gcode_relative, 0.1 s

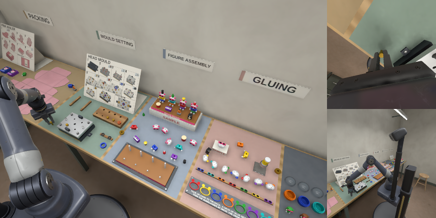R 387 402 839, 0 0 -100, 85 -52 0, 13. Base. Camera 48 -525 1736, 61 29 -74, 43 -90 0

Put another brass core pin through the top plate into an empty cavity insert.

G91 G1 X0.4 Y-4.6 Z19.2 A0.0 B0.0 C-1.7 S0.3
